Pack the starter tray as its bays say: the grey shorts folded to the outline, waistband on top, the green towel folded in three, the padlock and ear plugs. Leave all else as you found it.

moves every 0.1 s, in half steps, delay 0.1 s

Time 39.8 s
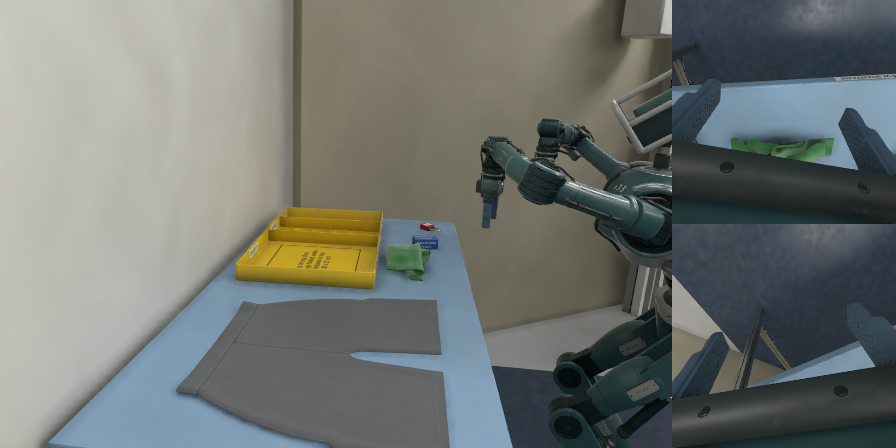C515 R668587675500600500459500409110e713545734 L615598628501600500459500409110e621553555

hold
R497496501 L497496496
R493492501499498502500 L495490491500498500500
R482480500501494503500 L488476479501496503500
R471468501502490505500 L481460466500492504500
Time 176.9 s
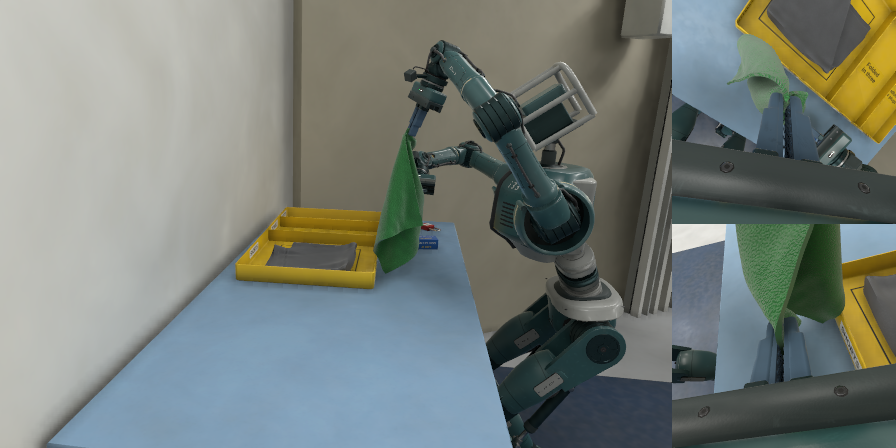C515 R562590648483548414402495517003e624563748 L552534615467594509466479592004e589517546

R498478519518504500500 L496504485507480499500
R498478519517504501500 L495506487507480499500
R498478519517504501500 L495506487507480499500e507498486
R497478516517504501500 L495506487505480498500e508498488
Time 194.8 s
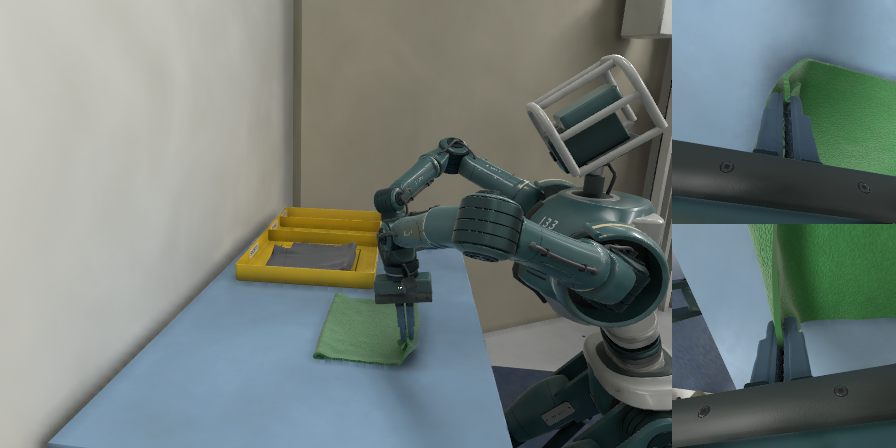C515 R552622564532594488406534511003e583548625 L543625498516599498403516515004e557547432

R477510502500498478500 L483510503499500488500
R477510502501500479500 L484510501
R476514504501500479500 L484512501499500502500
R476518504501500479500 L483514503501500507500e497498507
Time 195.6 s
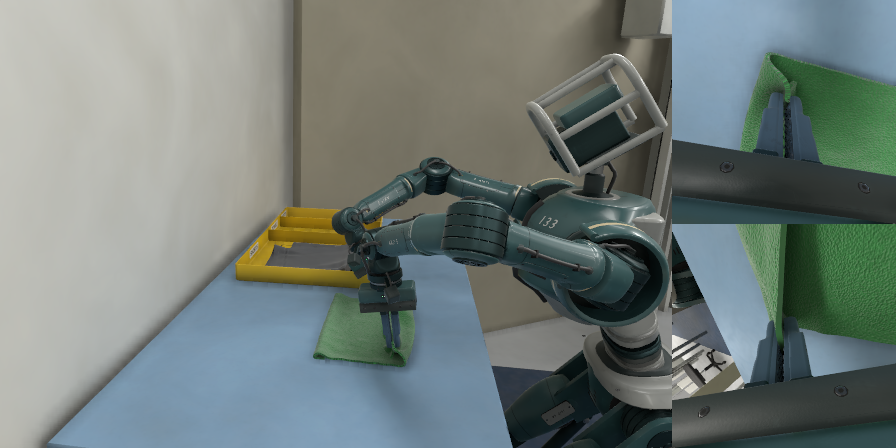C515 R542629566560580490421560511003e569561612 L536630499517599498403517515004e554550436

R490512502502500492500 L495508502
R495508502 L496504500501500503500
hold
L500500500
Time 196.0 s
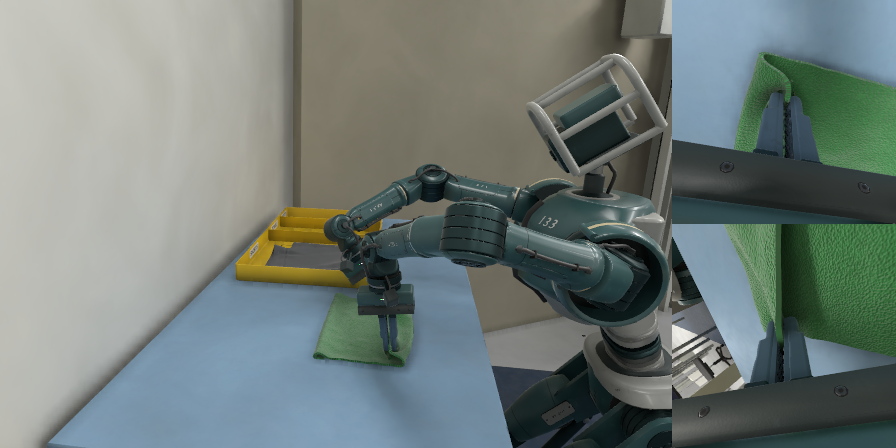C515 R540631566563577490424564511003e567565607 L535632499514599498402514515004e554551436

hold
R500500500499500497500
hold
hold
hold
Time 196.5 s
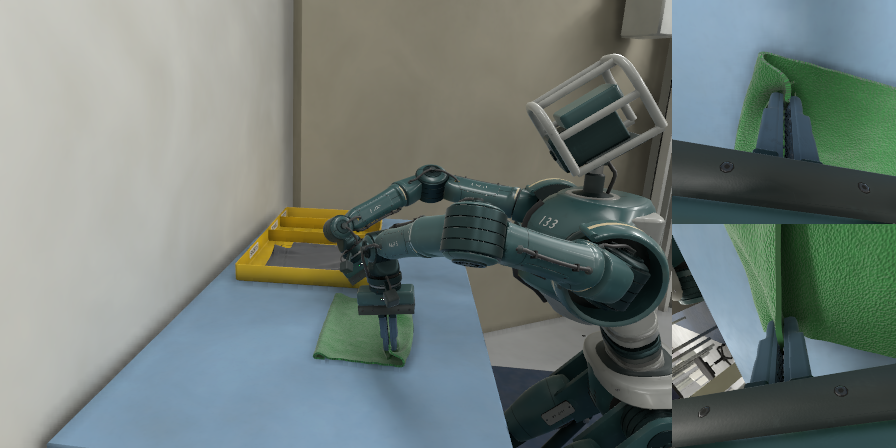C515 R540631566564576490425565511003e567565607 L535632499514599498402514515004e554551436

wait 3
R499498502 L498494499
R497498501502500501512 L497490501497498501512
L497488501
R500498500500500500519 L497490501500500500522
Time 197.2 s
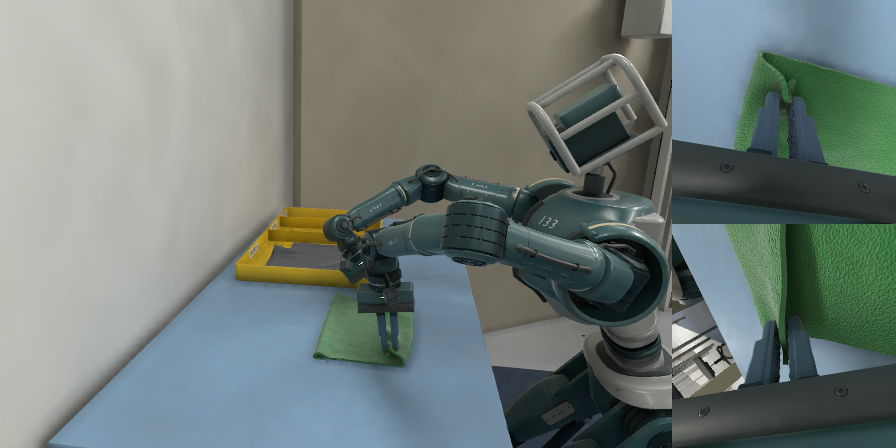C515 R540631566564577491424564511014e567565607 L534630499514599497402514514015e554550436

R500496500 L498492499
R496494500500500500511 L497494501500500500523
R488490503 L497494501
R480486504500500500503 L496494500500500500519
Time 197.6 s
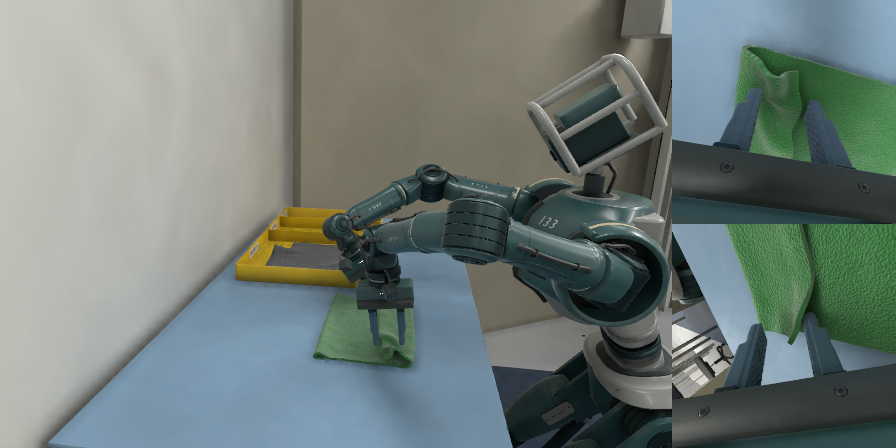C515 R539630566564577491424564511035e566565607 L534629499514599498402514515045e554550436

R471480504 L494492499
R465474503499500502500 L493486501
R463466504501500507500 L492472503
R464462505502500514500 L492464503
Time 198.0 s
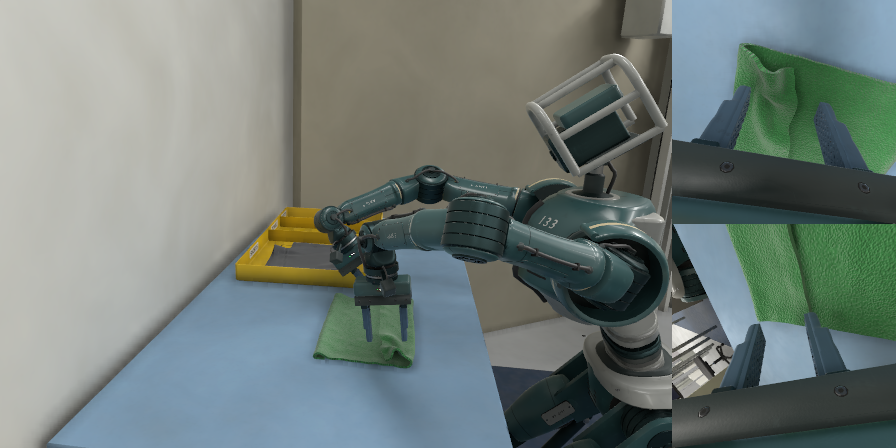C515 R533625567563577490424564511038e565565603 L533626499514599498402514515060e554549436

R478474505 L495474502e505486503
R490490502502500505503 Le503492504
hold
R501500498500500500500
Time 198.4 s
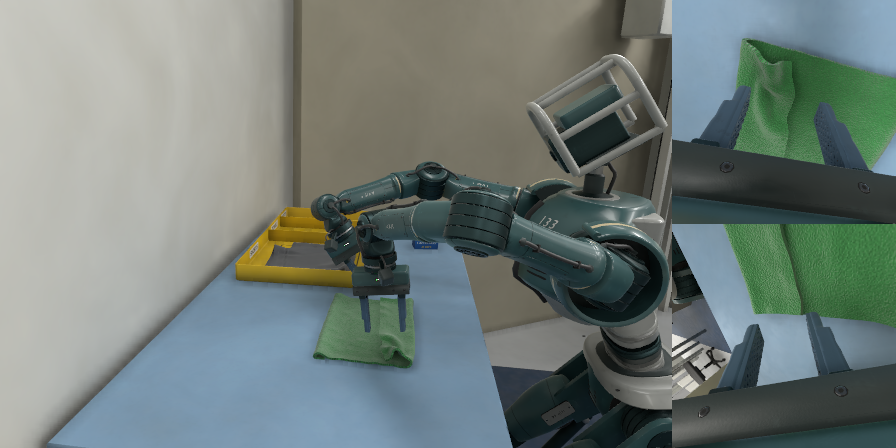C515 R529621568558581491420558512041e565562601 L532622500514599498402514515060e555547437

hold
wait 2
R496496500500500504500 L494494499
R491488500502500510500 L485486499500500500494
R485478499503500517500 L474476499
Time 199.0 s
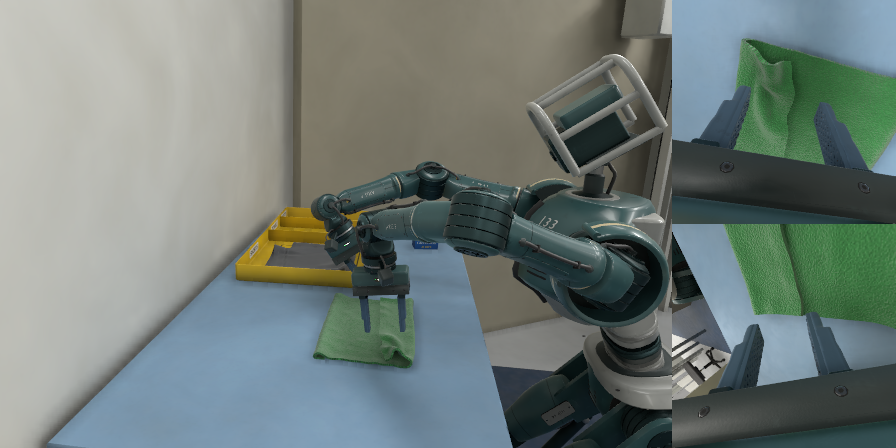C515 R528620568557582491419558512041e565562601 L531622500514599498402514515060e555547437

R481472498504500524500e515458510 L467470500501500503490
R479470497505502527500 L462466500
R479468499504502529500 L462466500501500503496
R476470500502500528500 L462466500
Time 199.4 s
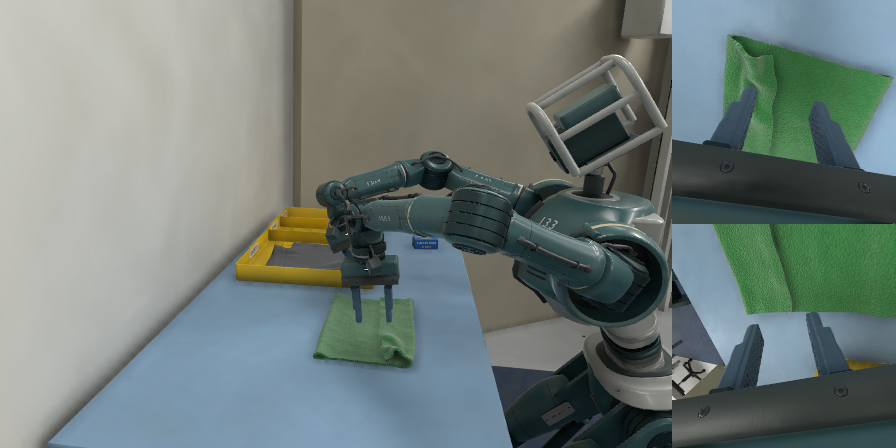C515 R525615567544590494411544514041e568554603 L525616499513599498402513515050e555546438

R477468498503500526500 L462466500499500502496e499488517
R477468498505500527500 L462466500499500502500e499486520
R479468499505500527500 L463468498501500503500
R483476499503500521500 L472476498
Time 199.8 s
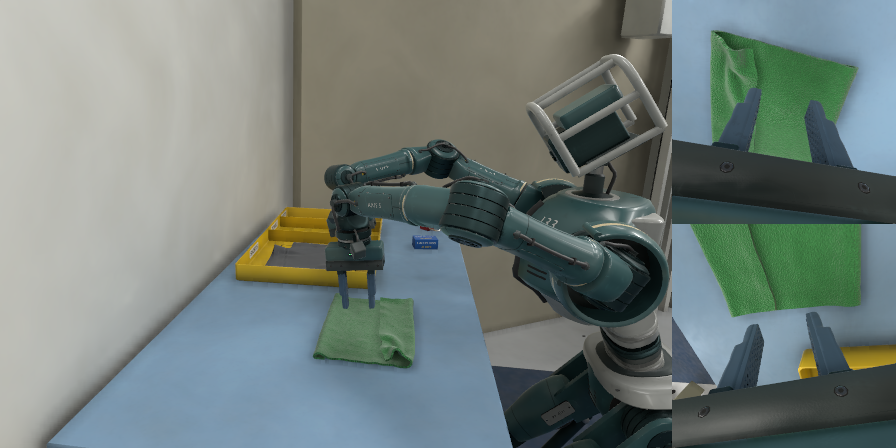C515 R520608567525597496404525515041e571547606 L516609499511599498402512515042e554544442

R490484497500500513500 L480482499
R494492499501500507500 L490492502
L497498501499500502497
hold
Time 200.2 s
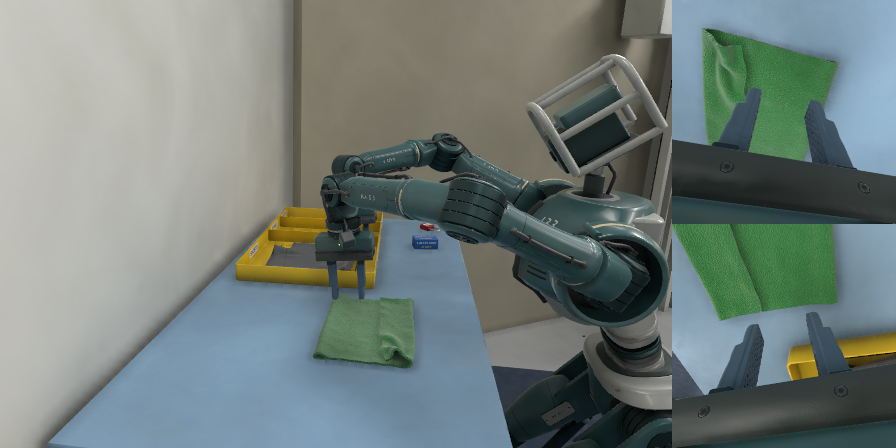C515 R517605567514599498402514515041e574544607 L512604499511599499402511515042e554544444

hold
hold
hold
R507504499500500500497 L504504500
R518510495500500500492 L509510500
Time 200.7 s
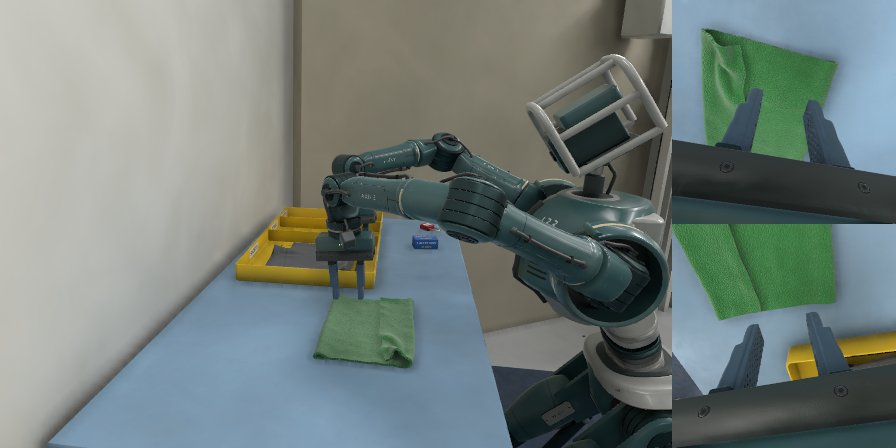C515 R517605567514599498402514515041e574544607 L512605499510599498402510515039e554544443

R532520493501500503500 L519518498501500503503
R545528490500500504493 L528526498
R553534487500500504500 L532530498500500504500
R556536485502500505494 L535532497500500504500
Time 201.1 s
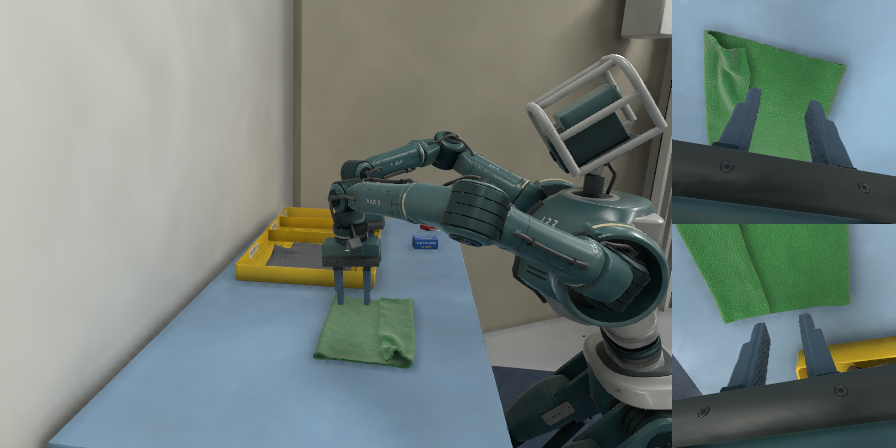C515 R523608566512599498402512515026e576543611 L516608499509600499402509515042e555544441

R558536486502500505500e521486521 L535532497502500505500e510498478
R558536486499500506494 L535532497
R557538487500502504500 L537532498500500504503
R557536487502502505495 L535534497500500504500
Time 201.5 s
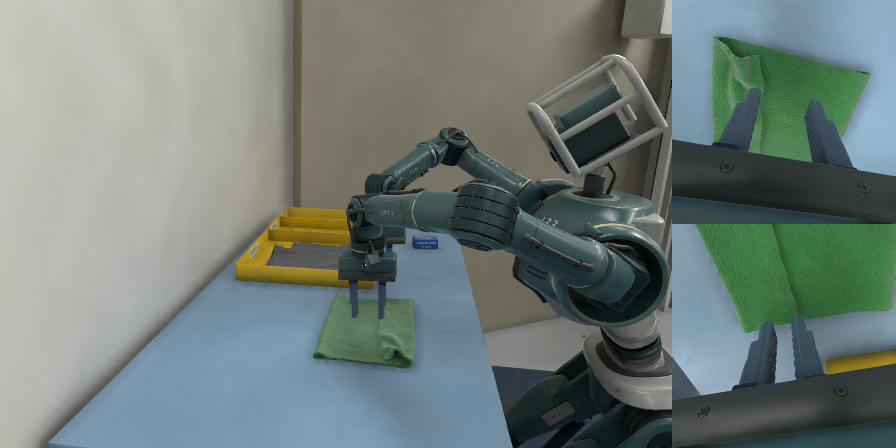C515 R535616562507600499401507515014e580541616 L523615498506600499401506515042e557545436

R558536486502500505500 L535534497502500505500
R556536485500500504492 L535532497
R553536487500500504500 L534530499501500503500
R550532488500500504500e504490497 L530528497501500503500e503498493
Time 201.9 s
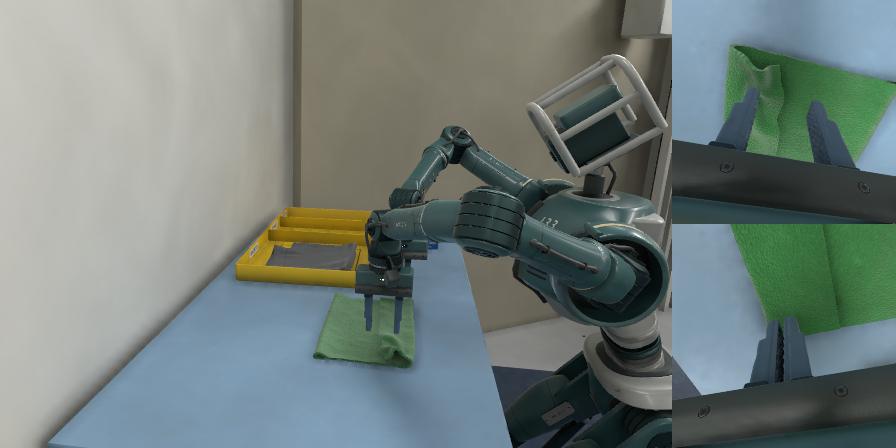C515 R547624559503600500401503515000e582540618 L531622498502600500401502515045e558546432

R537522491 L523522498501500503500
R523514493501500503500 L514514498
R510508498
L502502501
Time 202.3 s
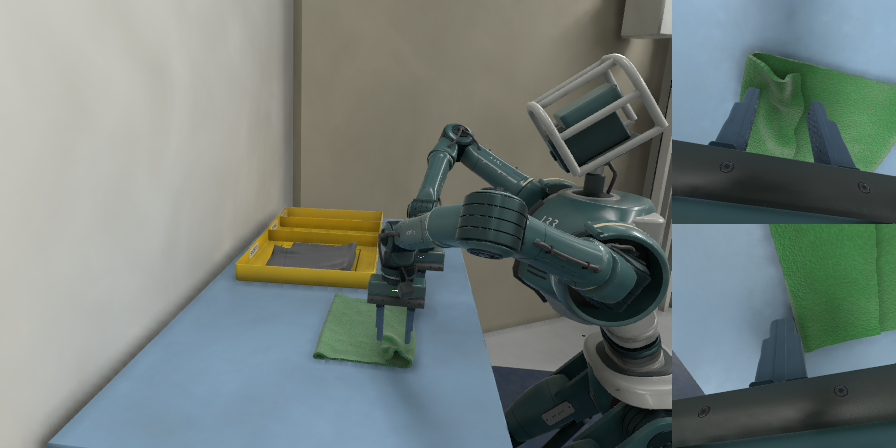C515 R555629557501600500401501515000e583538618 L536627497500600500401500515045e558546431

hold
hold
R494510499 L498516495499500502500
R487520500 L497530492
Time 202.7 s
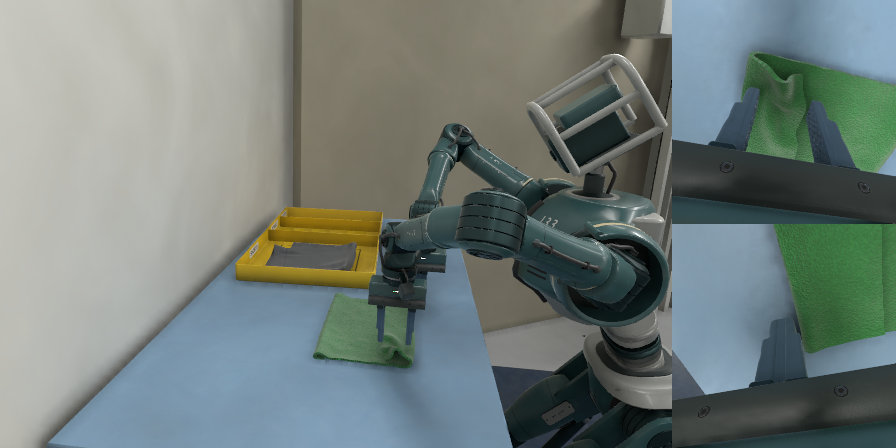C515 R556629557500600500401500515000e583538617 L536627498501600500401501515045e558546431

R484526501 L497536492499502502500
R488524501 L498532495
R493518501 L501522498
R493510501 L500512500500500500494
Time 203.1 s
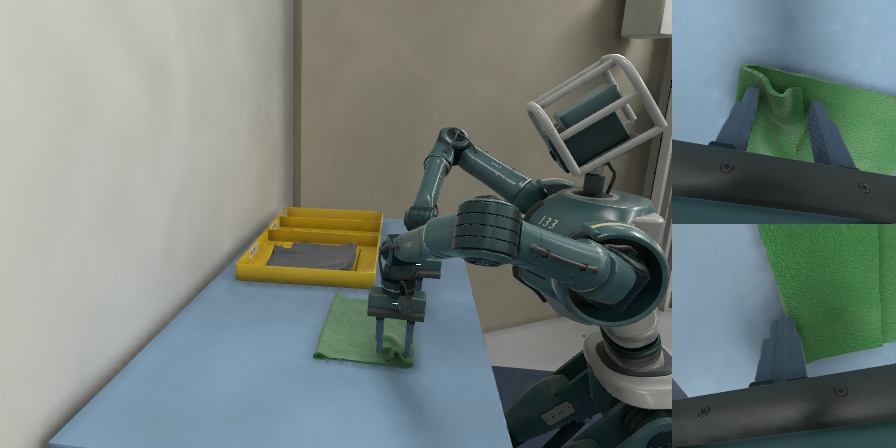C515 R553633557500600500401500515000e580541616 L536633496499600500401499516045e557549431

R496504500
R496502500 L500502500500500500490
R496500500
R495500502 L500500500500500500490
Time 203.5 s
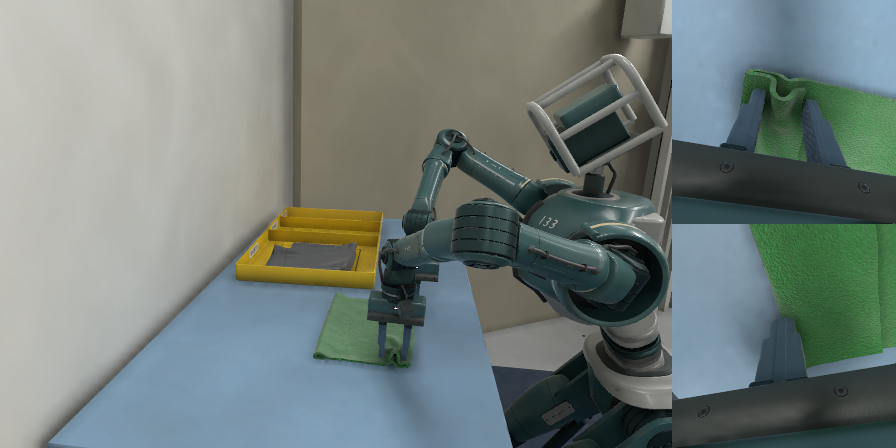C515 R552635558500600500401500515000e579542616 L536635496499600500401499516032e556550431

R496500500
R496500500 L500500500500500500490
R496500500 L498500499500500500490
R495500502 L500500500500500500493
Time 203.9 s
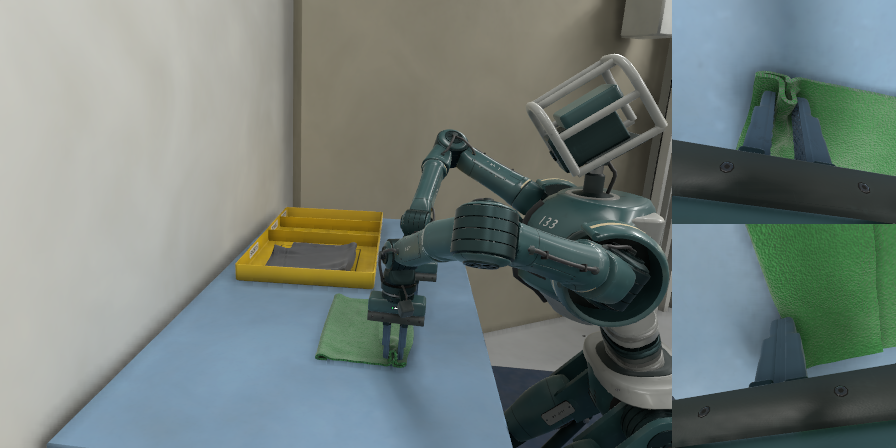C515 R551635558500600500401500515000e579542616 L536635496499600500401499516013e556550431

R495500502
R496500500
R496500500
R496500500
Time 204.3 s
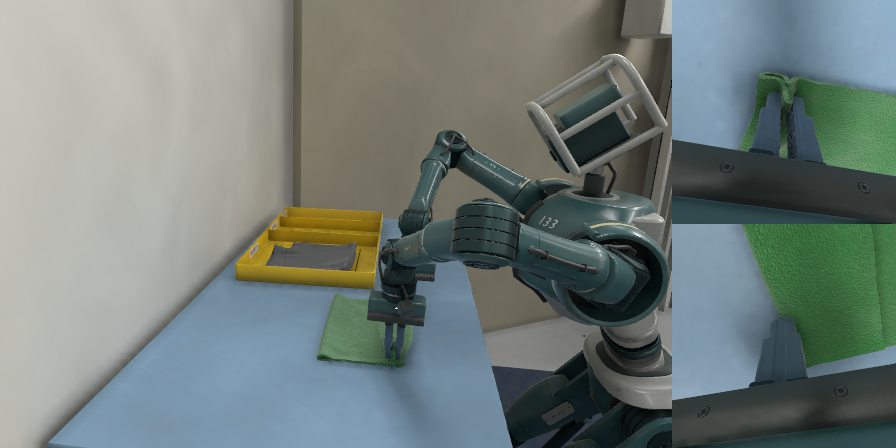C515 R550635558500600500401500515000e579543616 L536635496499600500401499516008e556550431

R495500502
R495500502
R495500502
R496500500
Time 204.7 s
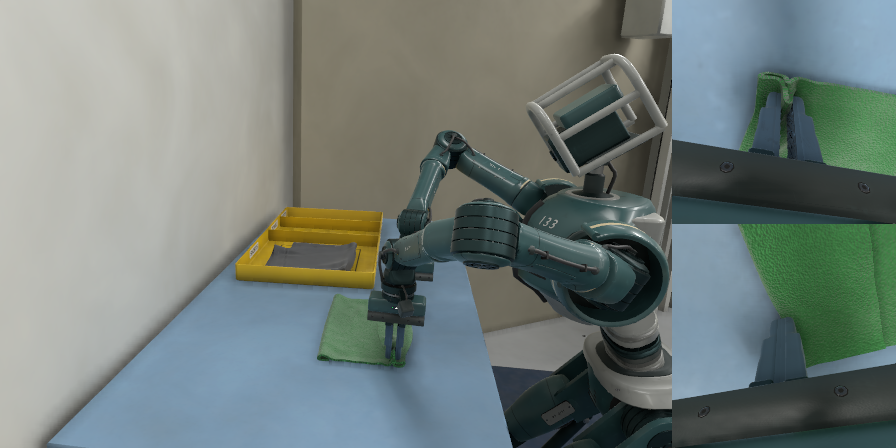C515 R549635558500600500401500515000e579543616 L536635496499600500401499516008e556550431

hold
hold
hold
R499494502500498500500 L498500499500498500507
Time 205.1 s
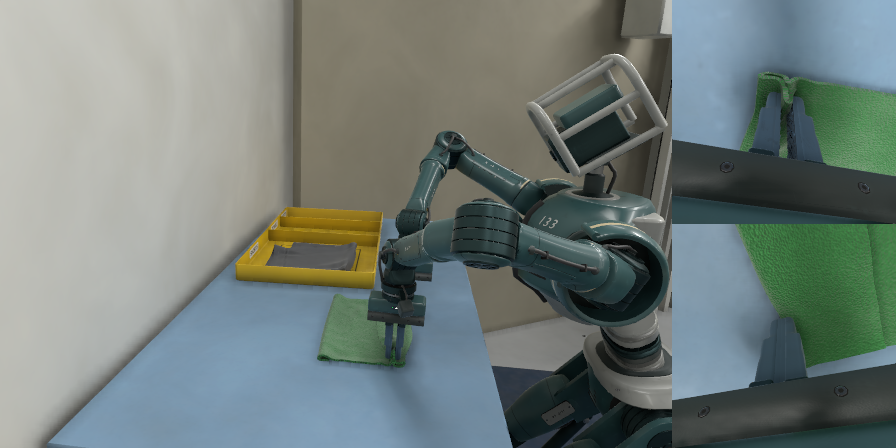C515 R549635558500600500401500515000e579543616 L536635496499600500401499516008e556550431

R499486502499498502510 L498498499501498498522
R497476501 L500496500
R496468503500500500519 L500492500500500500517
R487460505 L498482499
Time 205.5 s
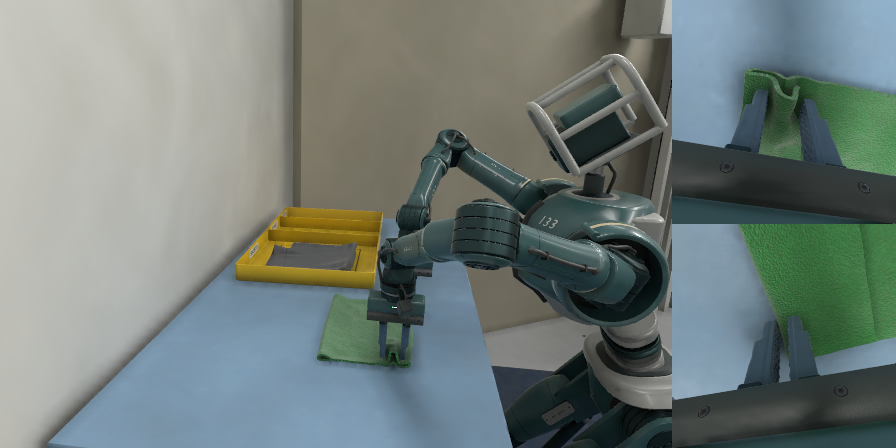C515 R548632558500600500401500515014e580542617 L536634496500600500401500515034e556550431

R477454507500500500512 L496472500
R462454511e508488497 L488460501e508480502
R447454514500500500511e503492495 L479452503
R436460518e495500491 L463448507
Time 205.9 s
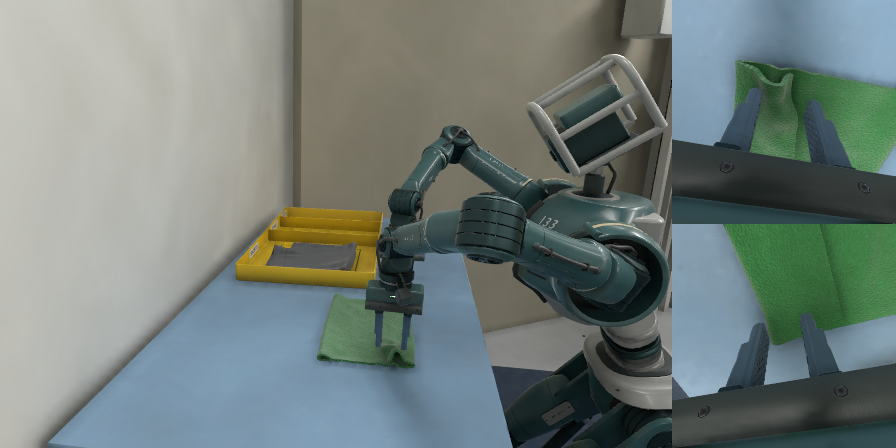C515 R542622560500600500401500515035e582540618 L534628496500600500401500515040e558547431

R428468521e487508489 L449448509
R427478523e483512485 L438456510
R431486520 L435466511
R441494516 L442482510
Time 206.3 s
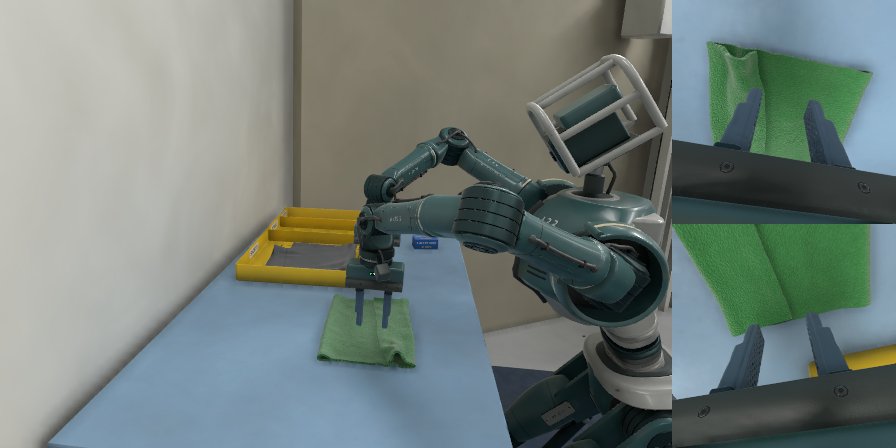C515 R527616565500600500401500515040e580541615 L523618498500600500401500515040e558545434

R454498513 L450490507500500500500
R470500508 L467496504
R483502503 L483500503
R493502501 L492502503
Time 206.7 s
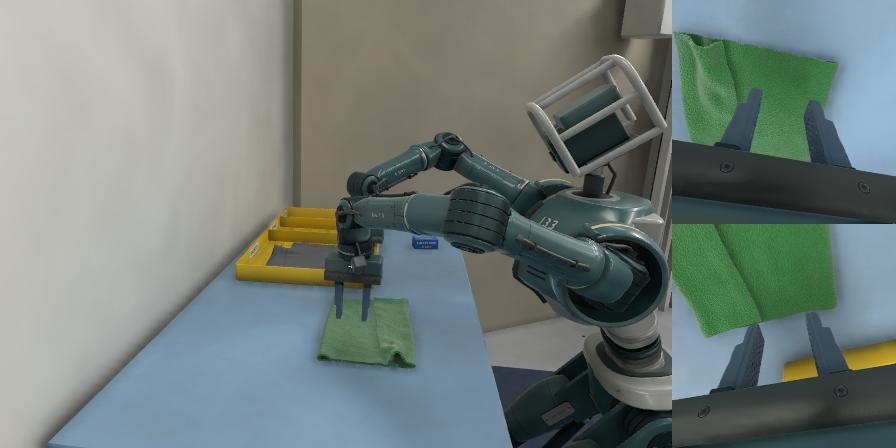C515 R519616567500600500401500515040e576544613 L514616499500600500401500515040e555546439

hold
hold
hold
R500512500500498500500 L503512499500498500500
R503528499 L504528497500496500497e498504499
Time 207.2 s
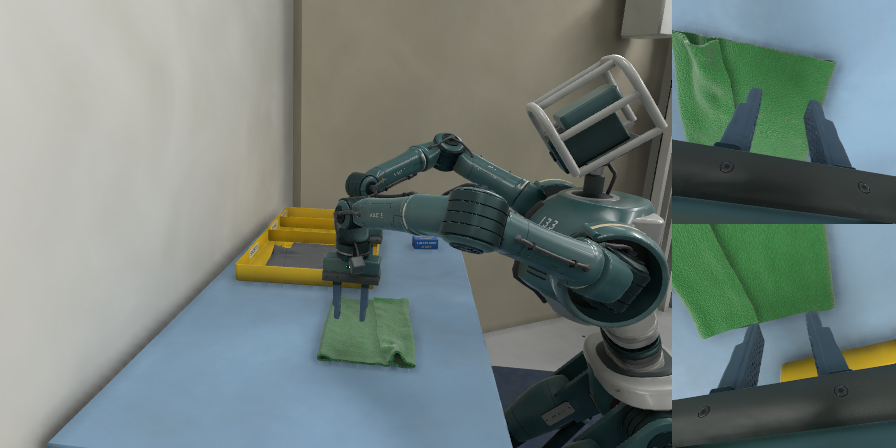C515 R518616567500600500401500515040e576544612 L513616500500600500401500515040e554547440

R505544498500496500500 L504544495500496500500e496510500
R505552498500494500497 L506552496500496500500e494516499
R507556499500494500500 L506556496500494500500e492522498
R505554498500496500500 L504554495500494500500e492520498
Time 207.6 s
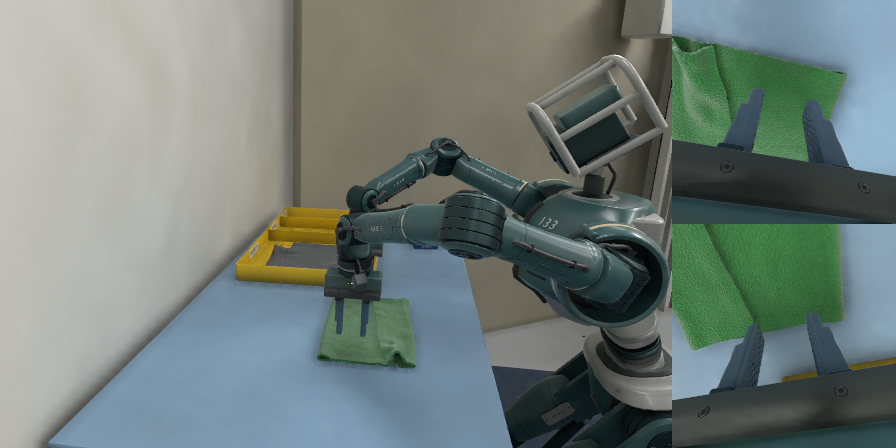C515 R519625567500600500401500511037e575548613 L514626499500600500401500512037e553549439

R504546500500496500500 L504546495500494500500
R504536500 L504536497
R503520499 L503520499
hold
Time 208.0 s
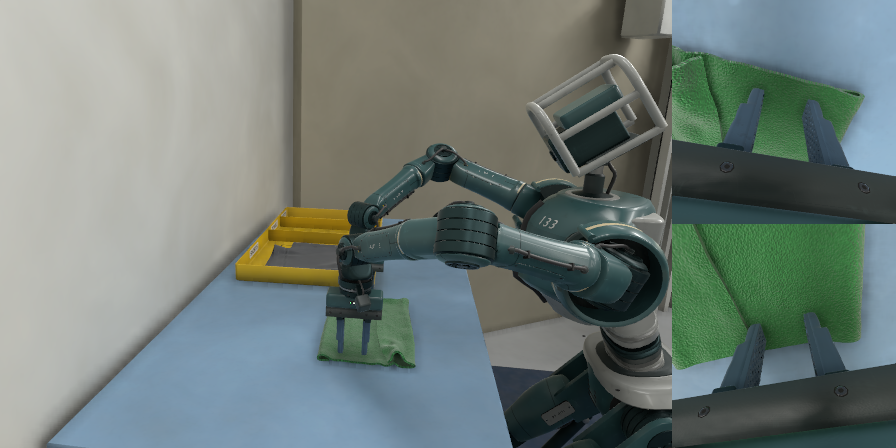C515 R520634567500600500400500509037e573552613 L515635498500600500400500508037e552553439

hold
L500500500
R500500500
R500502500 L500502500
R500506500 L500506500
R500508500 L500508500
R500508500 L500508500
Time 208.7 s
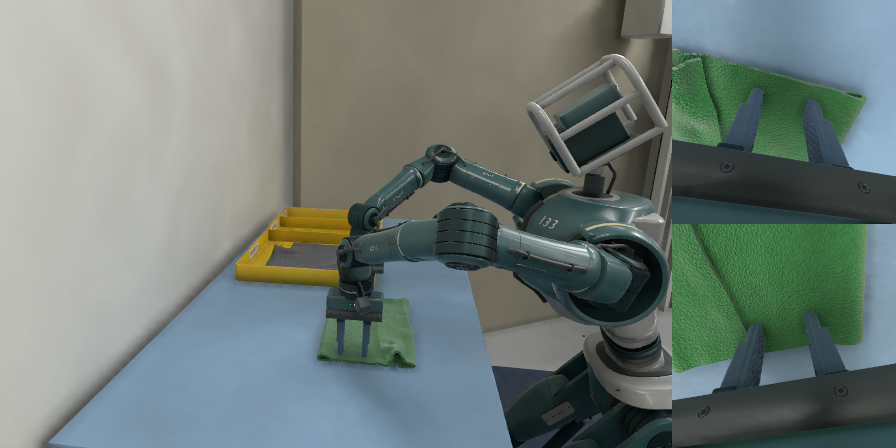C515 R520635567500600500400500509037e573552613 L515635498500600500400500508037e552553439

R500506500 L500506500
R500506500 L500506500
R500506500 L500508500
R500508500 L500508500
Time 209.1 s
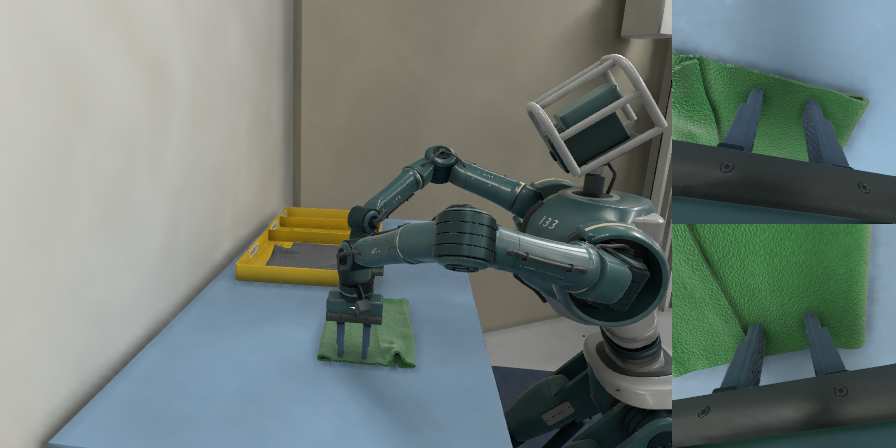C515 R520637567500600500400500509037e572553613 L515636498500600500400500508037e551554439

R500508500
R500508500500498500494 L500508500500500500494
hold
hold
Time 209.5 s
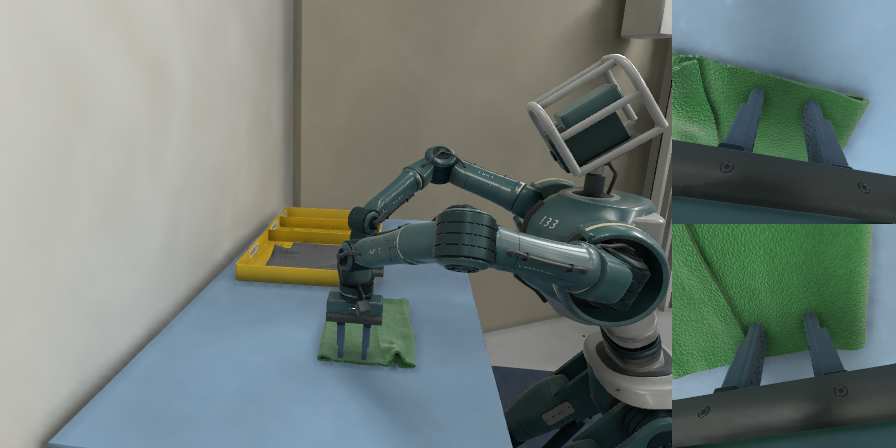C515 R520637567500600500400500508032e572553613 L515637498500600500400500508032e551554439

hold
R500506500498500499497 L500506500500500500497
hold
R499508502500500500496 L498506499500500500495
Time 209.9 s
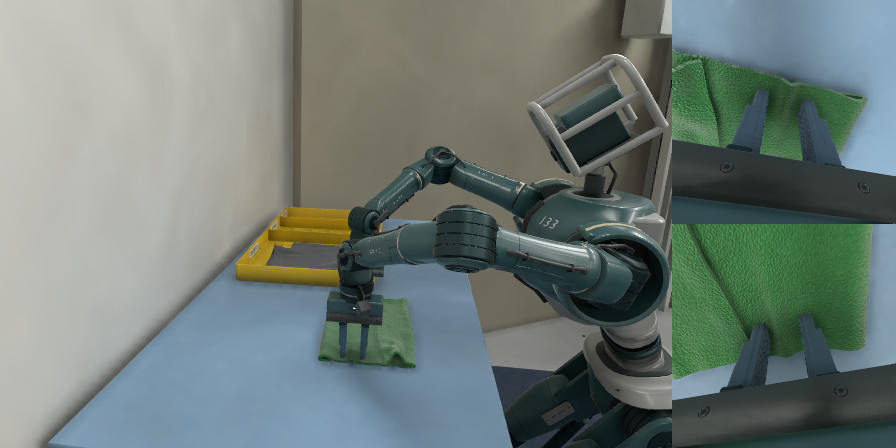C515 R520637567500600500400500508029e572553613 L515637498500600500400500508029e551554439

hold
hold
hold
R502506501501500498496 L501508498500500500497
hold
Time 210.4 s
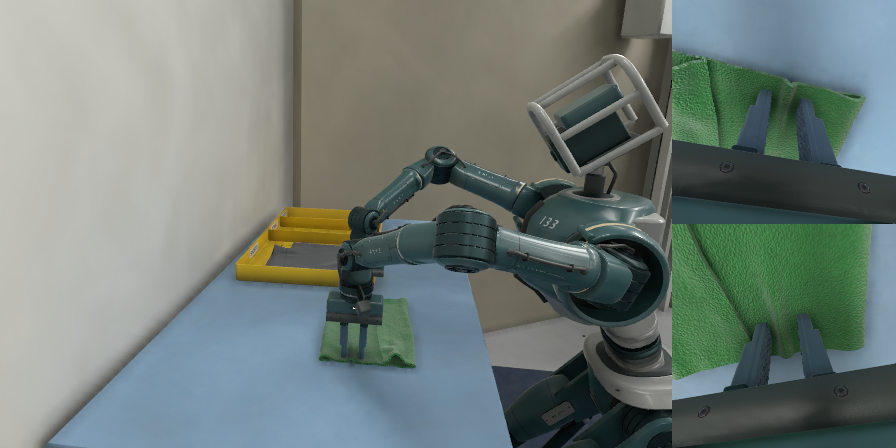C515 R520637567499600500400499508025e572553613 L515637498500600500400500508024e551554439

R500508500500500500496 L499506497498500499496
hold
R499506502500500500496 L500508500500500500496
hold
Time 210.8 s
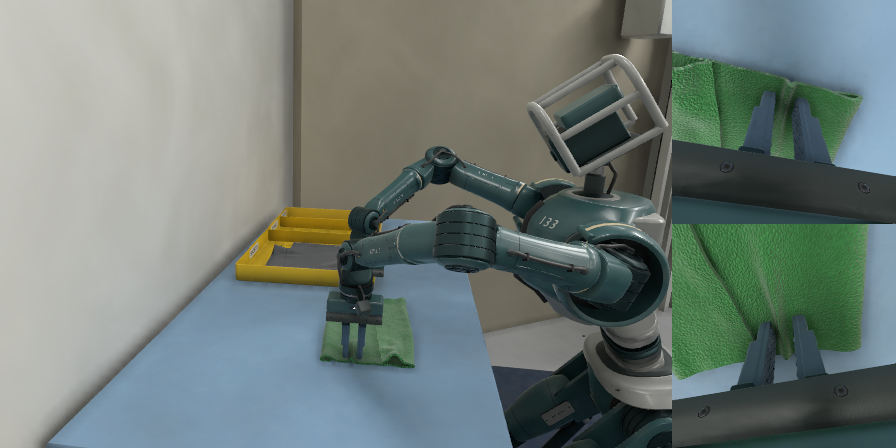C515 R520637567499600500400499508017e572553613 L515637498500600500400500508018e551554439

R499508502501500498496 L501508498501500498496
hold
R502508501500500500497 L499506497498500499497
hold
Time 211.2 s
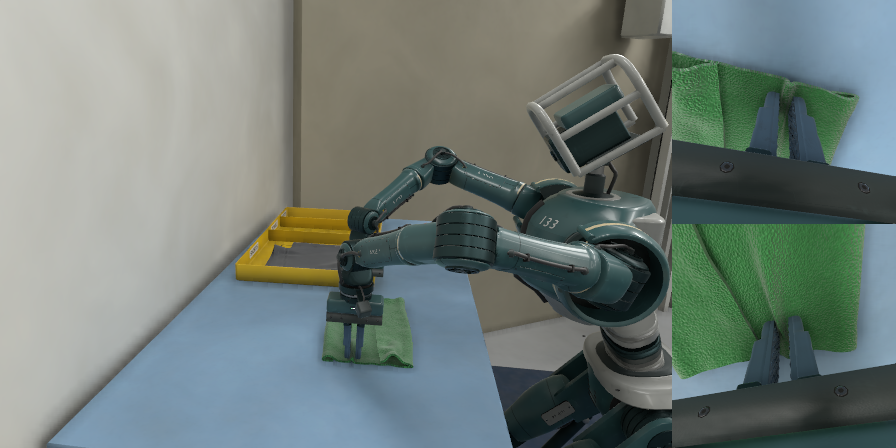C515 R520637567500600500400500508011e572553613 L515637498500600501400500508011e551555439

R499508502500500500497 L498508499498500499497
R499506502
hold
R499508502
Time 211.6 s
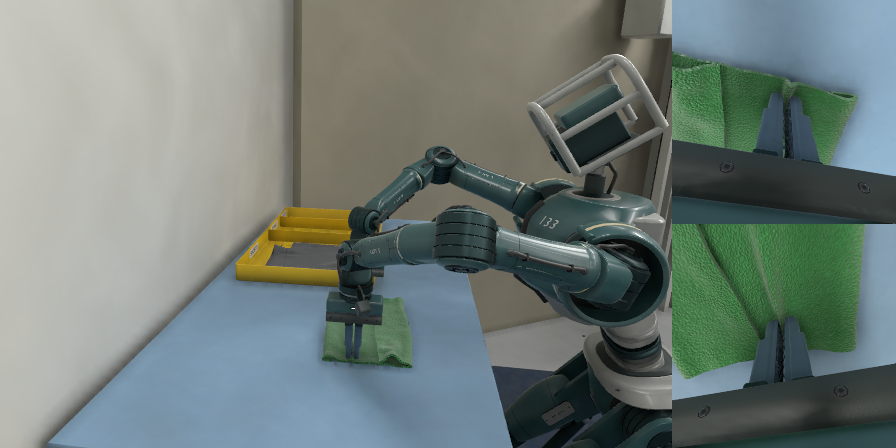C515 R520637567499600500400499508004e572553613 L515637498500600500400500508004e551555439

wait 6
R499502502 L501502498500500500500
R499496502500502500500 L501496498
R499486502 L498486499500502500500
R500472500500502500500 L498472499501504503500
R498456499501504503500 L496458500501504503490
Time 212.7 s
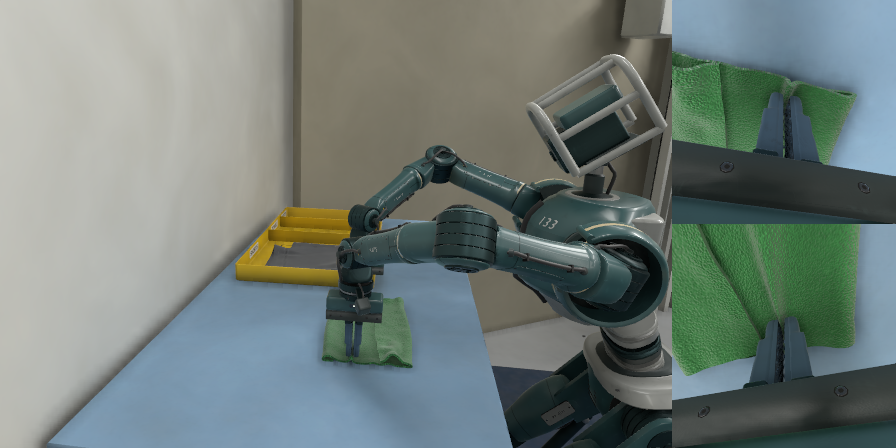C515 R520635567499600500400499509004e573553613 L515635498500600500400500509004e551554439

R498448499501504503500 L496448500501504503500
R497442501501506503500 L493440501500504504500
R495438502501506503500 L491438500500504504500e513468500
R493434501501506503500 L490436502500506504500
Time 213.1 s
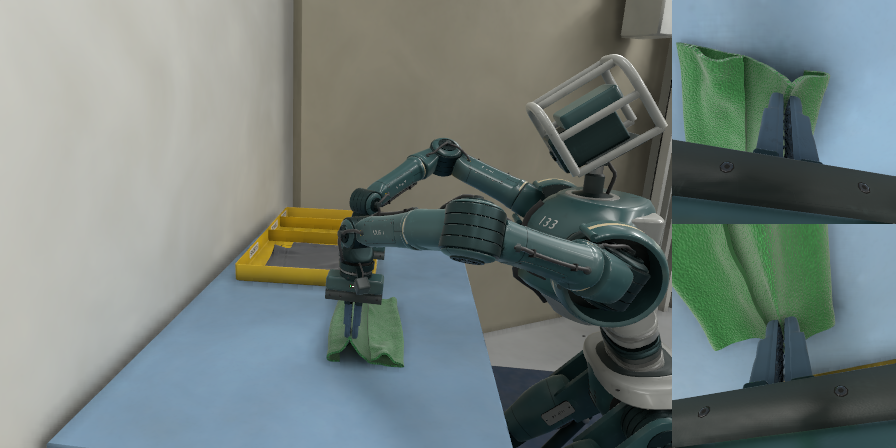C515 R519624567497600500401497512004e575548614 L514623498497600501401497512004e554550437

R493436501501504503500 L488436501500506504500
R490438502501504507500 L486436502501504507500
R488436501502502510500e517468497 L483438503502500510500
R486436502503500512500e518466495 L480436504501500512500
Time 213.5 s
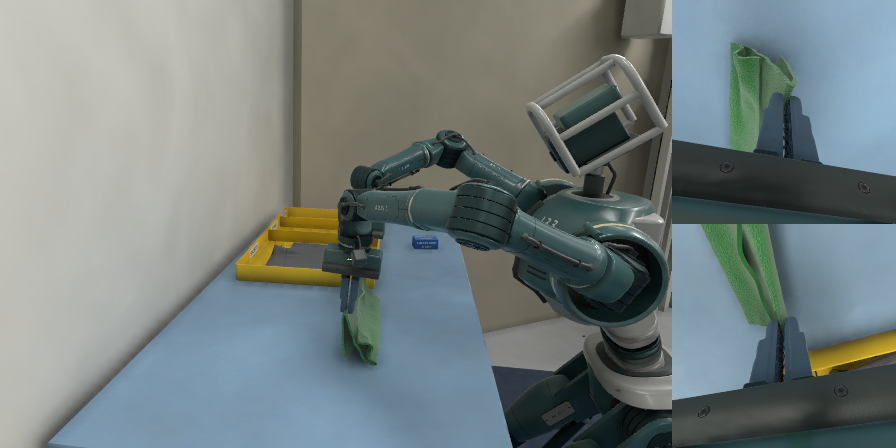C515 R517610567493600501401493515004e578542614 L511610499493600501401493515004e556545437

R481436502503500512500e516470494 L477436502502500514500
R476438504502500514500e514476493 L473436505502500514500
R476438504502500514500 L471436504502500514500
R473440505502500514500 L469440505502500514500
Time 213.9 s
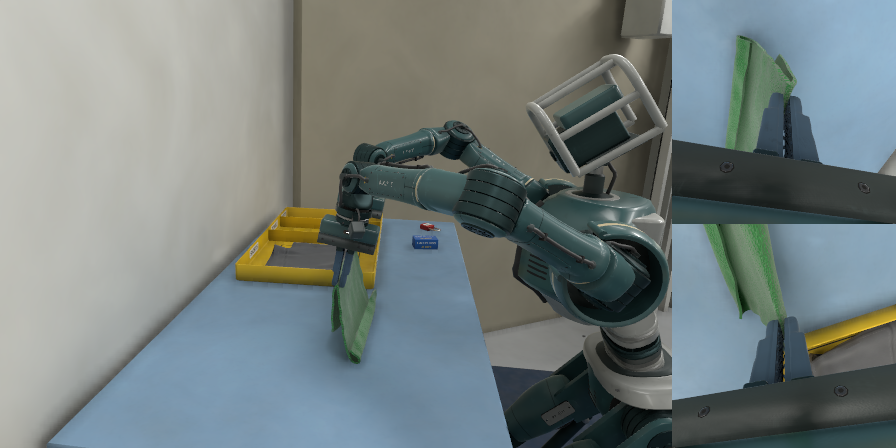C515 R513597568484599503402484515004e581536612 L506596499483599503403483515004e559540438

R471442504502500514500 L467444504502500514500e507478512
R470448503502500514500 L466448506501500516500
R470452503503500517500 L464450505502500519500
R466454506503500521500 L462452506503500521500
